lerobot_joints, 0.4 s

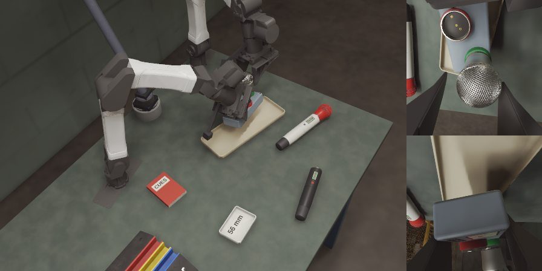R joints 46 9 108 27 75 -35, 339 18 938, 20 59 -78, -98 12 -17, 62. L joints 25 1 97 71 92 88, 335 130 1005, 19 -6 -98, -88 44 -20, 64. Camera 704 -859 1960, -32 57 -76, 91 42 -7
{"right_j1.pos": 46.0, "right_j2.pos": 9.2, "right_j3.pos": 107.9, "right_j4.pos": 27.0, "right_j5.pos": 74.7, "right_j6.pos": -35.4, "right_grip.pos": 83, "left_j1.pos": 24.7, "left_j2.pos": 0.5, "left_j3.pos": 97.2, "left_j4.pos": 70.7, "left_j5.pos": 91.6, "left_j6.pos": 88.1, "left_grip.pos": 85}

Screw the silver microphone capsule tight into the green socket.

{"right_j1.pos": 45.9, "right_j2.pos": 9.2, "right_j3.pos": 107.9, "right_j4.pos": 26.7, "right_j5.pos": 75.0, "right_j6.pos": -34.9, "right_grip.pos": 69, "left_j1.pos": 24.5, "left_j2.pos": 1.0, "left_j3.pos": 96.7, "left_j4.pos": 70.6, "left_j5.pos": 91.8, "left_j6.pos": 83.6, "left_grip.pos": 60}
